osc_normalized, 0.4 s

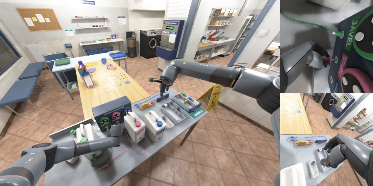R 656 -131 1268, 0 -1 -100, 97 -23 0, 34, tips 17 22 124, 26 72 124, 6 72 124, -13 40 67. L 590 207 939, 92 -3 -39, 38 -22 90, 21, tips 20 -44 121, 26 -70 128, 6 -94 130, -13 -37 59. Base. Camera 135 4 1687, 77 3 -63, 4 -100 0

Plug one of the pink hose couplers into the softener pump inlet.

[0.000, 0.000, 0.000, 0.000, 0.000, 0.000, 0.29, 0.000, 0.000, 0.000, 0.000, 0.000, 0.000, 0.000, 0.000, 0.000, 0.000, 0.000, 0.000, 0.013, 0.008, 0.005, 0.066, -0.106, 0.162, 0.88, 0.000, 0.000, 0.000, 0.000, 0.000, 0.000, 0.000, 0.000, 0.000, 0.000, 0.000, 0.000, 0.000, 0.000, 0.000]
